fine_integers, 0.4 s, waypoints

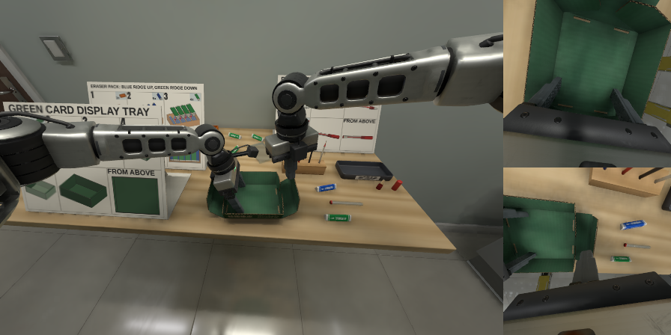R 458 -104 111, 1 -14 -99, 30 -94 13, 0. L 462 34 16, 0 -32 -95, -100 1 0, 92. Base. Head 0 40. Camera 123 0 413, 77 0 -64, 0 -100 0
45802,-10409,11090,29679,4643,-106,0,46176,3362,1604,20358,-20573,3316,9155,0,0,0,-1,6985

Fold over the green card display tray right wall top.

46025,-9841,10424,28945,9087,-77,74,46164,3360,336,20395,-20577,3248,9177,9,1,0,-5,6985
